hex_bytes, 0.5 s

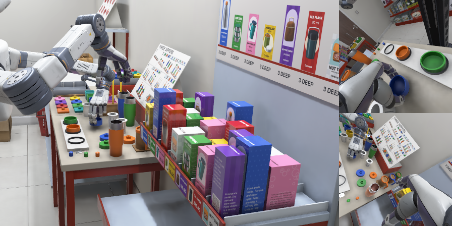R -189 307 1336, 0 100 0, 59 0 81, 96, tips 15 -12 123, 21 106 124, 4 106 125, -13 107 122, -28 104 102. L -311 578 1729, 0 100 0, 15 0 99, 52, tips 15 -13 125, 24 -80 125, 6 -80 125, -10 -41 61, -21 -41 55. Base. Camera 1471, 1 29 96, 100 -5 0

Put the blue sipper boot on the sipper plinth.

80080080080080080000080080080080080080080080080080080080080080080086139768D80C8053DB9D38008008008008008008008008008017F27DF7F47F87DE800800800
